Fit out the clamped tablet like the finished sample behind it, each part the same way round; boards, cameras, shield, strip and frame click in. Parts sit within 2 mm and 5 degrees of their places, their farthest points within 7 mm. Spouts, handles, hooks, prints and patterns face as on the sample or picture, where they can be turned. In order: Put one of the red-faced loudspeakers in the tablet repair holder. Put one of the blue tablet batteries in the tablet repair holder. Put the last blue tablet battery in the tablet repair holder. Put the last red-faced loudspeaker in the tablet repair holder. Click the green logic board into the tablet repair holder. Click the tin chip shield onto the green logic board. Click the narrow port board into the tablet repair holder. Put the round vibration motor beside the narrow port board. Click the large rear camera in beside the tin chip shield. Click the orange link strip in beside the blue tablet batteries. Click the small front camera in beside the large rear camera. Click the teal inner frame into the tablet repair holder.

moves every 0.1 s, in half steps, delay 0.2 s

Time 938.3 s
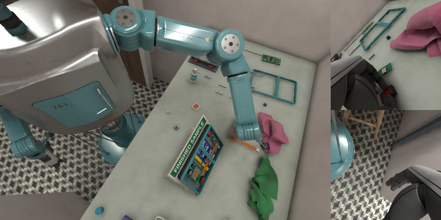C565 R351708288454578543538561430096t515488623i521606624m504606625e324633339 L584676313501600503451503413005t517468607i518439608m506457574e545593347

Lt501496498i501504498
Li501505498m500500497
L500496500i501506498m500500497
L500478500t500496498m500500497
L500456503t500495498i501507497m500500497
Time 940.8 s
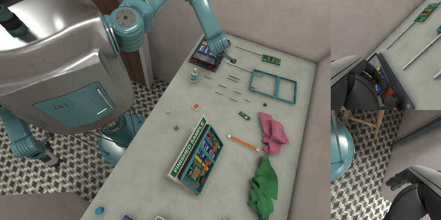C565 R351708288454578543538561430096t515488623i521606624m504606625e324634339 L565660398501600503451503413006t518468607i518440608m506455562e510571417

L499520504500500500500
L500508500
hold
hold
L500506500500502500500
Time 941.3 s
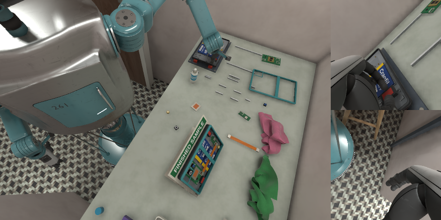C565 R351708288454578543538561430096t515488623i521606624m504606625e324634339 L564665405502600503452503412006t518468607i518440608m506455562e509571418

L500512500
L500514500
L500512500
L500510500
L500510500
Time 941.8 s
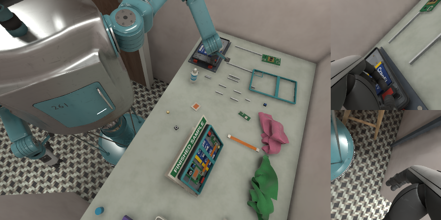C565 R351708288454578543538561430096t515488623i521606624m504606625e324634339 L564668405502600503451503413006t518468607i518440608m506455562e510572417

L500510500
L500508500
hold
hold
L500502500
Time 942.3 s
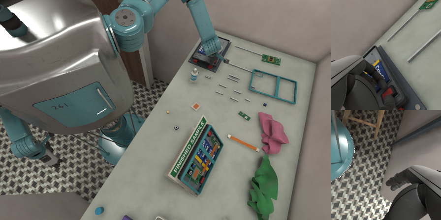C565 R351708288454578543538561430096t515488623i521606624m504606625e324634339 L564670405502600503451503413006t518468607i518440608m506455562e511573417

L498500499500498500500
hold
L500504500
hold
hold
Lt499496498i501505498
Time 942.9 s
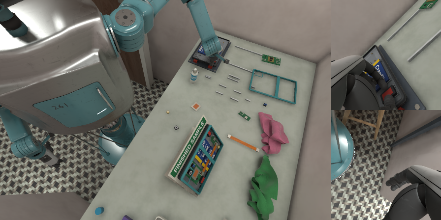C565 R351708288454578543538561430096t515488623i521606624m504606625e324634339 L564670405502600503452503412006t518468607i518440608m506455562e511573417

Lt500499499i500502499
Lt500501500i500499500
Lt500502500
Lt500503500i500498500
Lt500504501i500497500
Lt500503501
Lt500503501
Lt500503501
hold
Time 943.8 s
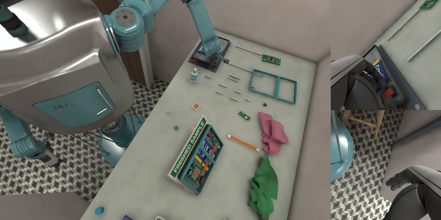C565 R351708288454578543538561430096t515488623i521606624m504606625e324634339 L564670405502600503452503412010t518471606i518437608m506455562e511573417

L500498500t500503501
L500478497e487494508
L503458492500502500500t499505501i499496500m500500501e479486512
L514450468500514500500t498508500i498490500m500501505
L525458439500528500500t499505499i499491499m500502507
L532476419500536500500i499495499m500502507
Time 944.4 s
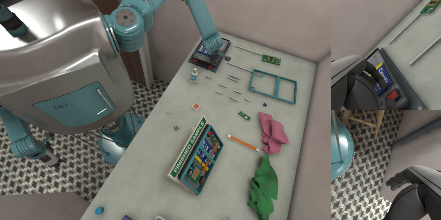C565 R351708288454578543538561430096t515488623i521606624m504606625e324634339 L564664404502600503450503413016t518475607i518434608m506455563e508572418

L536492412500538500500m500500506
L537498410500540500500m500500505
L537500410500540500500
L537500413500540500500e536514475
L537500413498540499500e535516473
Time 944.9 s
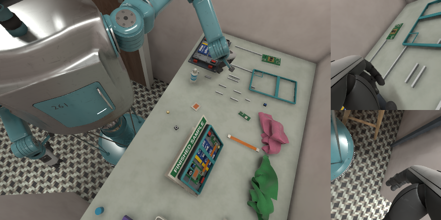C565 R351708288454578543538561430096t515488623i521606624m504606625e324634339 L573660382502600502424503435022t517479606i517427608m506457573e516571413

L537500413498538499500t499500500e535514469
L536500412500538500500e535514466
L536500412500540500500
L536498412500540500500
L536498412498538499500
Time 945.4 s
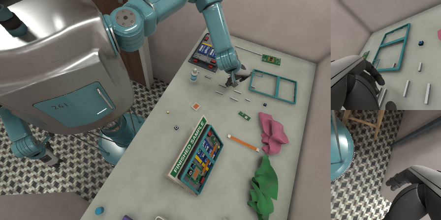C565 R351708288454578543538561430096t515488623i521606624m504606625e324634339 L583660358502600501406503466022t516479606i517427608m506457574e526574405

L536500412498538499500
L537500413500540500500
L537500413500540500500
L536500412500538500500
L536498412500538500500
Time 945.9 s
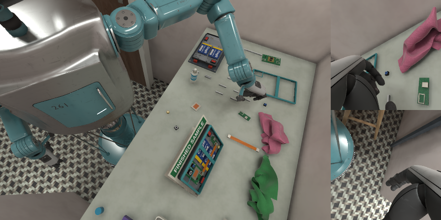C565 R351708288454578543538561430096t515488623i521606624m504606625e324634339 L592660337503600500400503498022t516479606i517427608m506457574e535578394

L536498412497540500500
L537498413498540499500
L537500413500540500500
L534500413500538500500
L532498419498536499500e518516429
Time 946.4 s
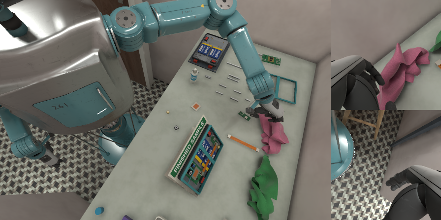C565 R351708288454578543538561430096t515488623i521606624m504606625e324634339 L603660311502600499407502537022t516479606i517427608m506457574e542583379

L530498430500532497500e514508428
L525498446500524497500e507510443
L515500464500516500500
L508502483500510500500
L502500494
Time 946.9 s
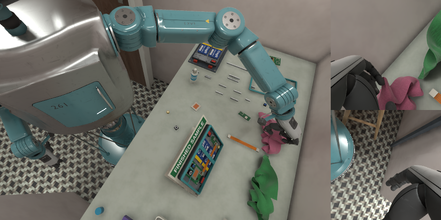C565 R351708288454578543538561430096t515488623i521606624m504606625e324633339 L610659293501600499421502561022t516479606i517427608m506457574e546586361

hold
hold
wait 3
L499500502
hold
hold
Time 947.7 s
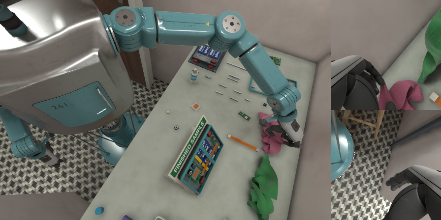C565 R351708288454578543538561430096t515488623i521606624m504606625e324634339 L611659292502600498423502563022t516479606i517427608m506457574e546588359

hold
B498504503
B491514511
B483526522
B475537531
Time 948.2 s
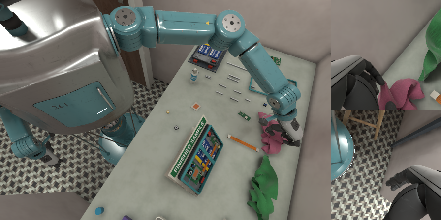C565 R352708288454578543538561431096t515488623i521606624m504606625e325634339 L612659294502600499422502563022t516479606i517427608m506457574e547587360

L504502505 B471542535
B472542535
B476537531
B482527523
B491514512
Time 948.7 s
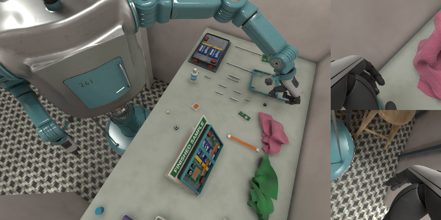C565 R372708304449578536546561435096t515488623i521606624m504606625e337634350 L629660342502600498415502553022t516479606i517427608m506457574e555588396

B496508506
B494514510
B488528521
L504504511 B482541530
B478548534
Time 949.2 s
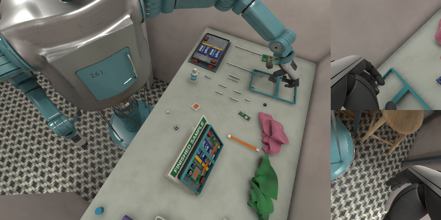C565 R380709310447578534550561438096t515488623i521606624m504606625e343634356 L634659361502600499412502548022t516479606i517427608m506457574e558588414

B478548534
B481542530
B486531523
B493517513
hold
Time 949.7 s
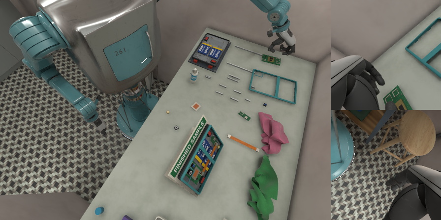C565 R401708330443578527557561445096t515488623i521606624m504606625e359634369 L648660412502600499407502537022t516479606i517427608m506457574e565588453

hold
hold
hold
hold
hold
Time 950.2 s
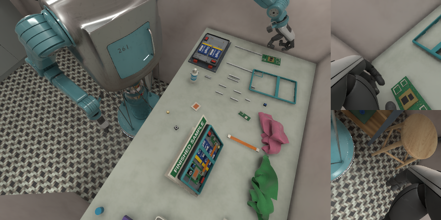C565 R403708331443578526558561445096t515488623i521606624m504606625e361634371 L648659416502600499407502536022t516479606i517427608m506457574e566588460

hold
L501508498
L504518495
L502520494
L504516495
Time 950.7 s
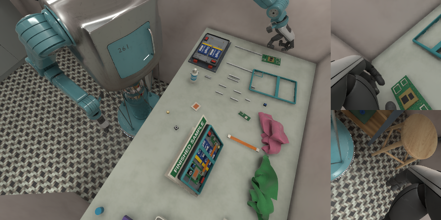C565 R403708331443578526558561445096t515488623i521606624m504606625e361634371 L648660416502600499407502536022t516479606i517427608m506457574e566588459

L501510498
hold
L500500500
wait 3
L501500498
L500498497
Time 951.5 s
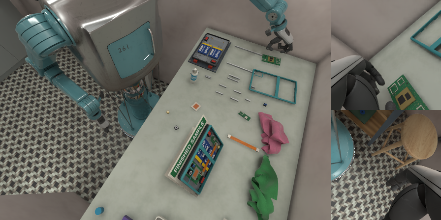C565 R403708331443578526558561445096t515488623i521606624m504606625e361634371 L649664415502600499407502536022t516479606i517427608m506457574e567589457

L500498497
hold
hold
L501518496
L499536492
L498546489502500501500
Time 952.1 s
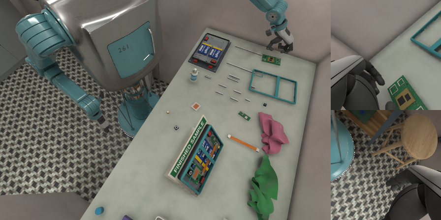C565 R403708331443578526558561445096t515488623i521606624m504606625e361634371 L649664415502600499407502536022t516479606i517427608m506457574e567589457

L499548492
L499544494
L500534497
L500518497
L500506500
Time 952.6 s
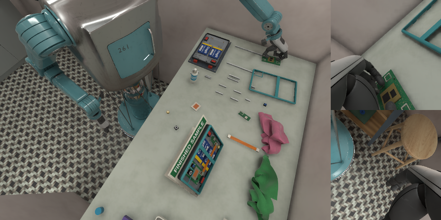C565 R403708331443578526558561445096t515488623i521606624m504606625e361634371 L649675413501600500407501536022t516479606i517427608m506457574e568595451

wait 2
Lt501495500i501504500
hold
L500502500i501504500
Li500504500
Lt500501500i499500500
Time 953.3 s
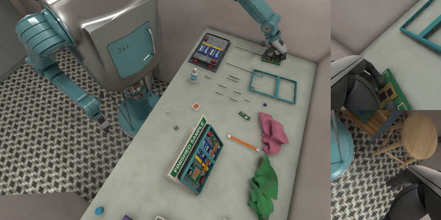C565 R403708331443578526558561445096t515488623i521606624m504606625e361634371 L649677413502600500407502536017t517476606i517430607m506457574e568596450

Li500502499
Lt500498499i501503499m500500497
Lt500496499i501505499
Lm500500497
Lm500500497
L500490500m500500497
L500472500m500500497
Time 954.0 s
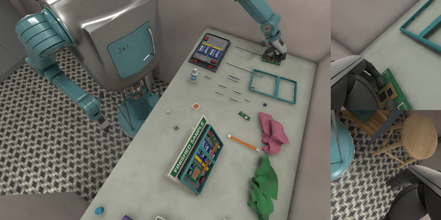C565 R403708331443578526558561445096t515488623i521606624m504606625e361634371 L649677413501600500407502536016t517476606i517432608m506457571e568596450

L500450500
L500434500m500500497
L500434500
L500448500
L501468498m500499498
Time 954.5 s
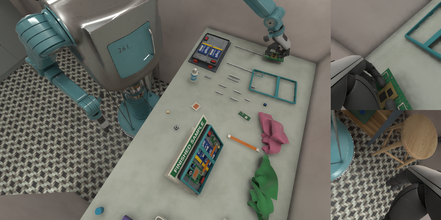C565 R403708331443578526558561445096t515488623i521606624m504606625e361634371 L649667413502600500407502536016t517475607i517432608m506457567e567592454

L501486498
hold
Lm500499498
hold
B501496502
B502487510
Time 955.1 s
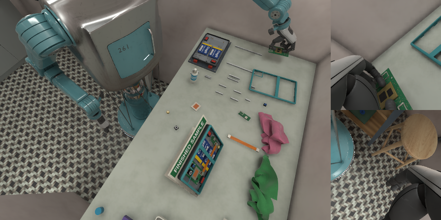C565 R403708331443578526558561445096t515488623i521606624m504606625e361634371 L649660412501600500407502536017t517475607i517432608m506456564e567589457

B505475521
B507462530
B510452538
B511446544
B512442547
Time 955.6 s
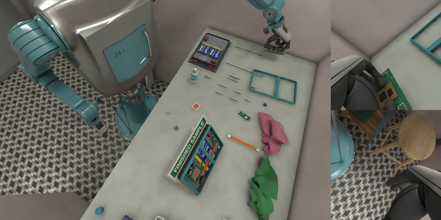C565 R401708321441578523561561449096t515488623i521606624m504606625e357634358 L642660416501600500405501530017t517475607i517432608m506455562e557589456

B512442547
B512445544
B511451540
B509460533
B506471524
